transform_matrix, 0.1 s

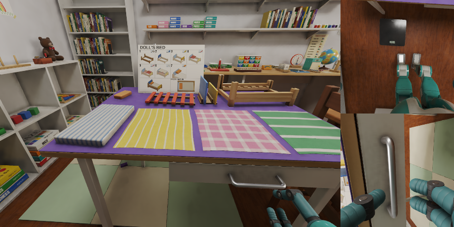R 418 -239 726, 92 1 -38, -38 -1 -92, 28, tips 0 -22 144, 12 22 146, -12 22 146. L 350 152 1153, 0 0 -100, 0 -100 0, 126, tips 0 75 145, 12 -74 147, -12 -74 147. Base. Head 3 26. Camera 200 5 1064, 90 5 -43, 5 -100 0
right matrix: 0.009 -0.381 0.924 0.418 -1.000 -0.009 0.006 -0.239 0.006 -0.924 -0.381 0.726; gripper: 0.028; thumb: 0.000 -0.022 0.144; index: 0.012 0.022 0.146; middle: -0.012 0.022 0.146
left matrix: 1.000 0.001 0.000 0.350 0.001 -1.000 0.001 0.152 0.000 -0.001 -1.000 1.153; gripper: 0.126; thumb: 0.000 0.075 0.145; index: 0.012 -0.074 0.147; middle: -0.012 -0.074 0.147
base: 0.000 0.000 0.000
head: 0.050 0.450

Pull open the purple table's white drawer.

right matrix: 0.009 -0.382 0.924 0.423 -1.000 -0.009 0.006 -0.239 0.006 -0.924 -0.382 0.724; gripper: 0.027; thumb: 0.000 -0.025 0.146; index: 0.012 0.024 0.147; middle: -0.012 0.024 0.147
head: 0.048 0.450
